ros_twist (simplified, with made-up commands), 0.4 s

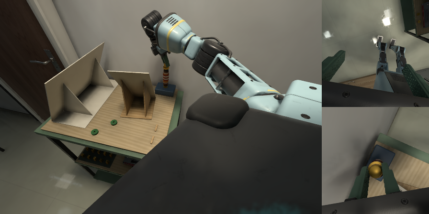R 563 -560 212, -13 -32 -94, -92 39 0, 25. L 261 240 388, 0 0 -100, 0 -100 0, 110. Base. Head -46 46. Camera 116 -58 555, 49 -50 -71, -72 -70 0

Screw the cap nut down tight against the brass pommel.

right_twist: {linear: {x: 0.001, y: 0.001, z: 0.000}, angular: {x: 0.00, y: 0.00, z: -0.03}}
right_gripper: {position: 0.036}
left_twist: {linear: {x: 0.000, y: 0.000, z: 0.000}, angular: {x: 0.00, y: 0.00, z: 0.00}}
left_gripper: {position: 0.110}
cmd_vel: {linear: {x: 0.000, y: 0.000}, angular: {z: 0.000}}
head: {pan: 0.00, tilt: 0.00}
